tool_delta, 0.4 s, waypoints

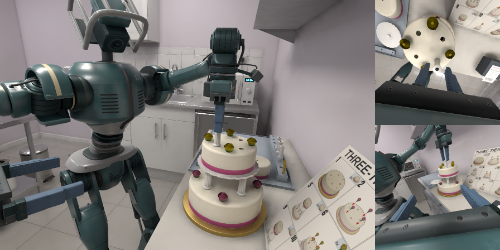R -211 199 316, 69 9 72, 72 0 -69, 110. L 90 165 528, 0 100 0, -22 0 -97, 38. Base. Camera 438, 1 30 95, 100 -4 0

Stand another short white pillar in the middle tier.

R500500500 L531458483500500501500 B500500500
